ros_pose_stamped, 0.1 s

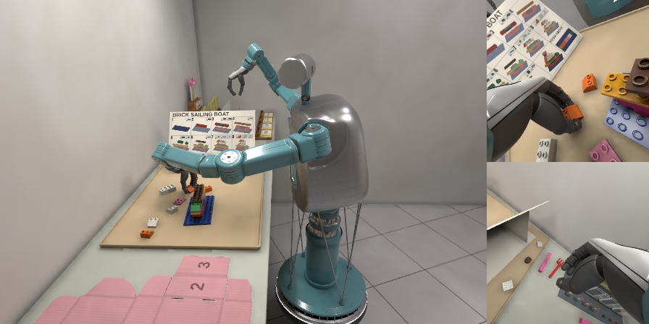R 426 -349 324, -1 0 -100, 99 -14 -1, 16, tips 15 31 124, 21 63 125, 4 62 125. L 593 141 23, 0 -1 -100, 38 93 -1, 29, tips 16 -23 125, 21 -67 126, 4 -67 126. Base. Camera 241 1240 617, 10 -91 -40, -100 -9 -5
right_pose: {position: {x: 0.4258, y: -0.3490, z: 0.3241}, orientation: {x: -0.755, y: -0.656, z: 0.002, w: 0.002}}
right_gripper: {position: 0.0165}
right_thumb: {thumb_x: 0.0153, thumb_y: 0.0311, thumb_z: 0.1243}
right_index: {index_x: 0.0208, index_y: 0.0627, index_z: 0.1250}
right_middle: {middle_x: 0.0042, middle_y: 0.0624, middle_z: 0.1251}
left_pose: {position: {x: 0.5927, y: 0.1406, z: 0.0235}, orientation: {x: 0.192, y: 0.981, z: -0.003, w: 0.001}}
left_gripper: {position: 0.0286}
left_thumb: {thumb_x: 0.0156, thumb_y: -0.0230, thumb_z: 0.1251}
left_index: {index_x: 0.0210, index_y: -0.0666, index_z: 0.1256}
left_middle: {middle_x: 0.0042, middle_y: -0.0665, middle_z: 0.1259}
base: {forward: 0.0000, left: 0.0000, turn_left: 0.000}

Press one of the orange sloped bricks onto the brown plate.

right_pose: {position: {x: 0.4260, y: -0.3490, z: 0.3242}, orientation: {x: -0.755, y: -0.656, z: 0.002, w: 0.002}}
right_thumb: {thumb_x: 0.0152, thumb_y: 0.0313, thumb_z: 0.1242}
right_index: {index_x: 0.0208, index_y: 0.0633, index_z: 0.1249}
right_middle: {middle_x: 0.0042, middle_y: 0.0632, middle_z: 0.1250}
left_pose: {position: {x: 0.5927, y: 0.1408, z: 0.0225}, orientation: {x: 0.191, y: 0.982, z: -0.004, w: 0.001}}
left_gripper: {position: 0.0126}
left_thumb: {thumb_x: 0.0161, thumb_y: -0.0395, thumb_z: 0.1211}
left_index: {index_x: 0.0210, index_y: -0.0581, index_z: 0.1232}
left_middle: {middle_x: 0.0042, middle_y: -0.0642, middle_z: 0.1244}
base: {forward: -0.0001, left: 0.0001, turn_left: 0.000}
